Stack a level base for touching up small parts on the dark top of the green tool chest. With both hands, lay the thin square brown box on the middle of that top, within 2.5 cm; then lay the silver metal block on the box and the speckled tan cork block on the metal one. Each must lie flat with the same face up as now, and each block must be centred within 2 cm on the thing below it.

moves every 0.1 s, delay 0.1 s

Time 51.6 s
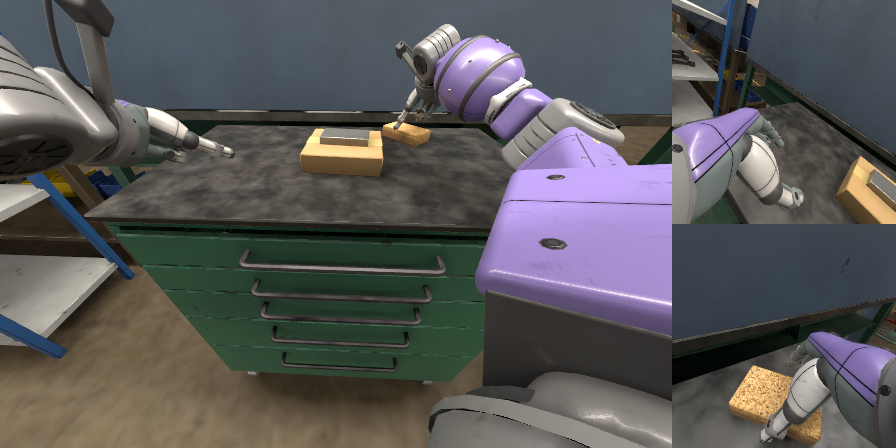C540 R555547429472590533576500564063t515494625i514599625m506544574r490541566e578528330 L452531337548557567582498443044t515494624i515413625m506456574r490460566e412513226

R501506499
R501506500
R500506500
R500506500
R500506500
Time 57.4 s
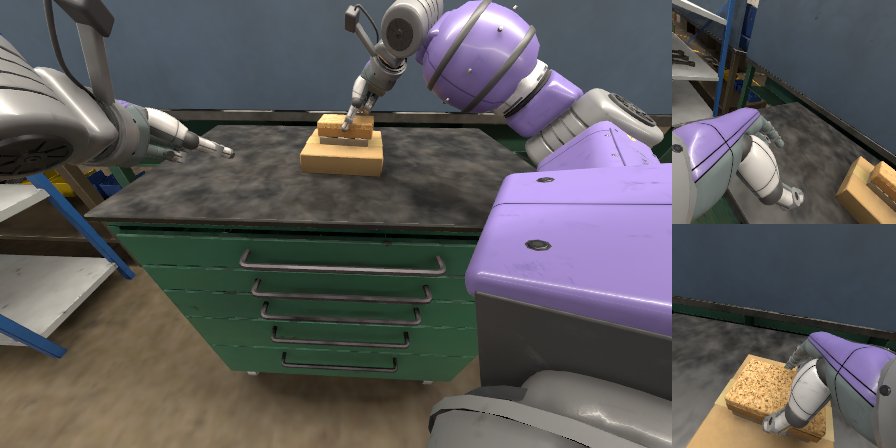C540 R508536392456590507517500599046t515503625i515584625m506545563r490543556e584525327 L452531337548557567582498443044t515494624i515413625m506456574r490460566e412513226

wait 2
Rt500509500i501492500
Rt500501500i500499500
Rt500499500i500501500
Rt500499500i500501500
Rt500498500i500502500
Rt500498500i500503500
Rt500492500i500511500m500499503r500499503
Rt500491500i500513500m500499507r500498506
Rt500495500i500510500m500498507r500498508
Rt500501500m500500506
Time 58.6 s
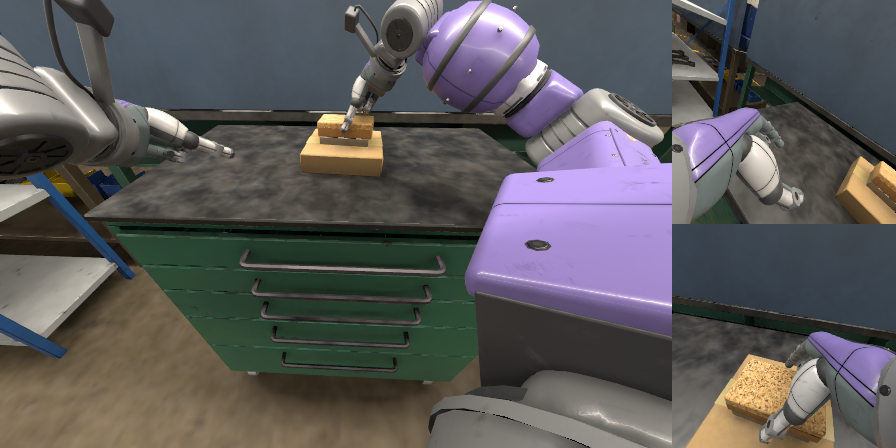C540 R508536392456590507517500599064t515492624i515598625m506544568r490541560e584525327 L452531337548557567582498443044t515494624i515413625m506456574r490460566e412513226

R500494500m500500505r500500504
R502481499t500501500r500500503
R508471497
R522469492
R536474488
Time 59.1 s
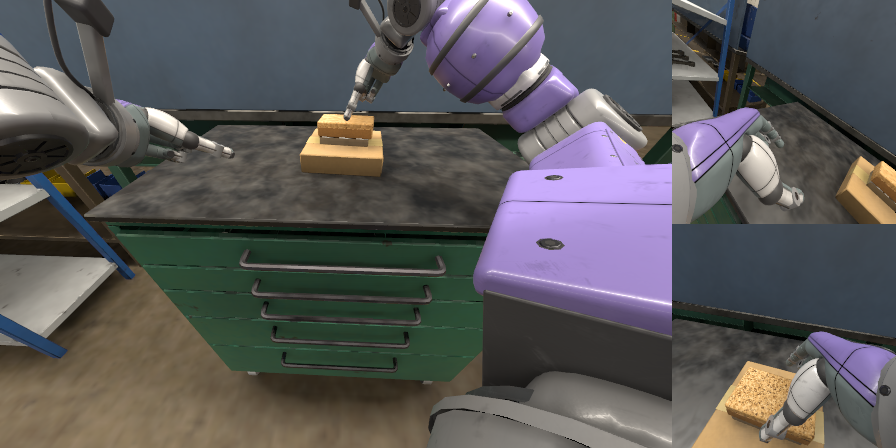C540 R511528391456590507516500599062t515494624i515600625m506543574r490540566e582525328 L452531337548557567582498443044t515494624i515413625m506456574r490460566e412513226

R546482485
R549489484e535489466
R551493483
R549494484
R546495485
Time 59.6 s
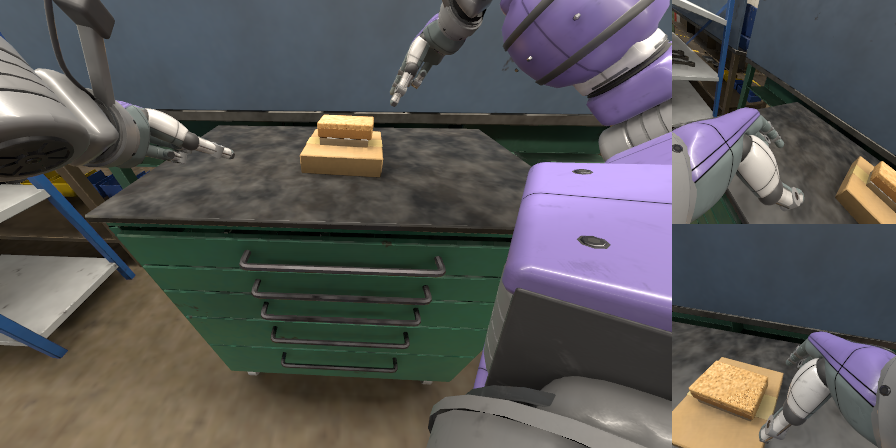C540 R535521384456590508517500599062t515494624i515600625m506543574r490540566e596520314 L452531337548557567582498443044t515494624i515413625m506456574r490460566e412513226

R539495487
R531497490e512503481
R520498493
R510499497
hold
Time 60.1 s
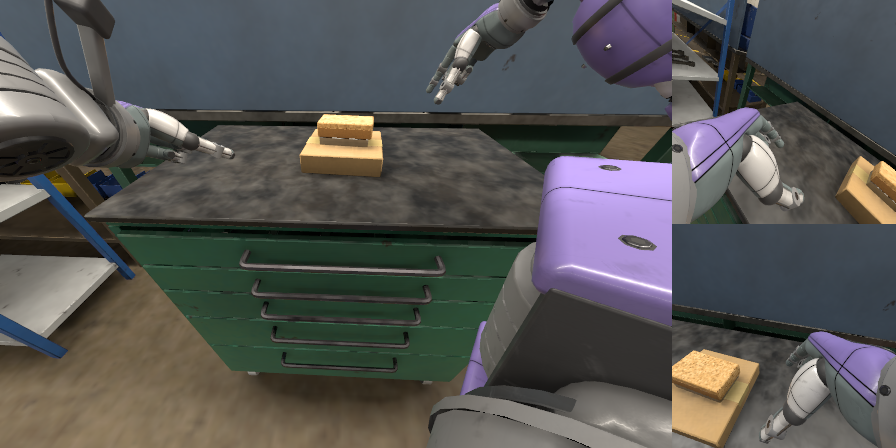C540 R551519378456590507516500599062t515494624i515600625m506543574r490540566e605520301 L452531337548557567582498443044t515494624i515413625m506456574r490460566e412513226

R500500500
hold
hold
hold
hold
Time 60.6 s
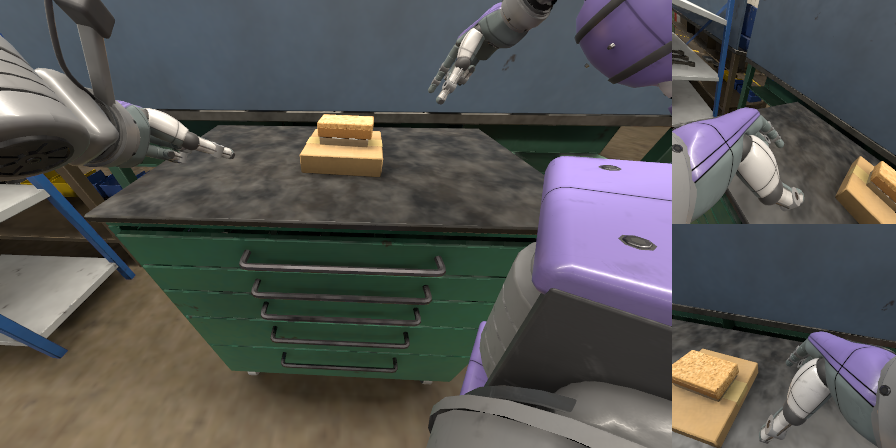C540 R551519378456590507517500599062t515494624i515600625m506543574r490540566e605520301 L452531337548557567582498443044t515494624i515413625m506456574r490460566e412513226

hold
hold
hold
hold
hold
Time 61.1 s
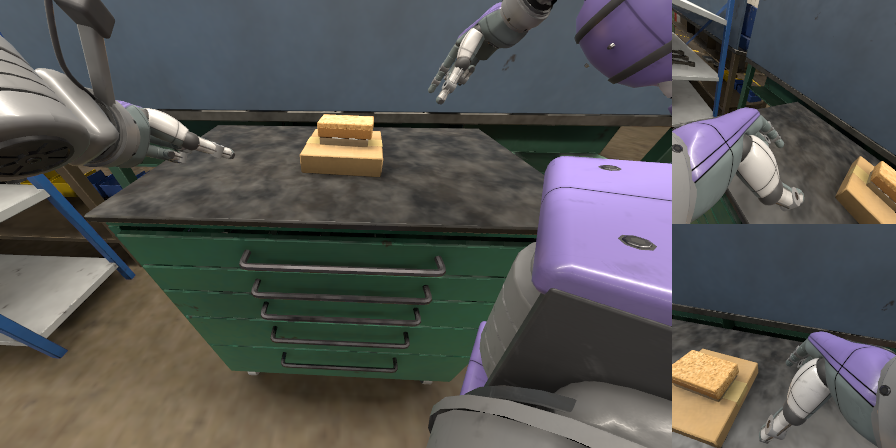C540 R551519378456590507517500599062t515494624i515600625m506543574r490540566e605520301 L452531337548557567582498443044t515494624i515413625m506456574r490460566e412513226

done
